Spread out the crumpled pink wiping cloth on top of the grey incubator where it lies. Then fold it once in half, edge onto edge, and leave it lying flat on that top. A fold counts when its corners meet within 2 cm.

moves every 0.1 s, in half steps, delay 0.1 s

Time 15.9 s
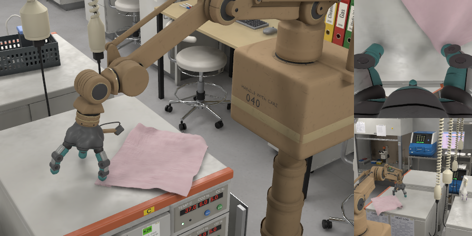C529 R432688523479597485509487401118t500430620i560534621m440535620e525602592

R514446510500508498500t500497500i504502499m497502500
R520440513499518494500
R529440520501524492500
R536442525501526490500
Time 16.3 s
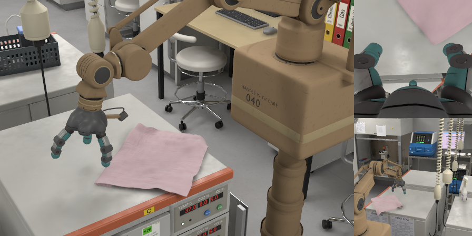C529 R436676526481597487498487401125t500427620i563536620m437536620e528590594

R543444530501528490500
R545448532501532490500
R545450532501532490500
R545450532502534488500
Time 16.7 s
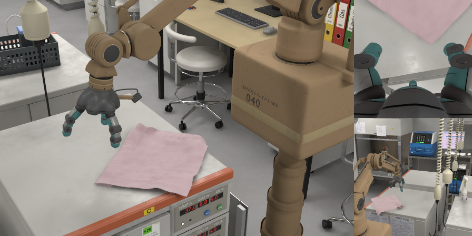C529 R445665532486599491475488404125t500427620i563536620m437537620e533576598

R545450534502534488500
R545450534503534490500
R545452532503534490500
R542454528505534489500
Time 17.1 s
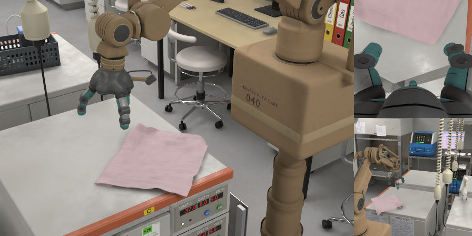C529 R453656538491599495454491412125t500427620i563536620m437537620e538567601

R536460525505530491500
R529468520505528493500
R520476515503526493500
R514484512503524493500
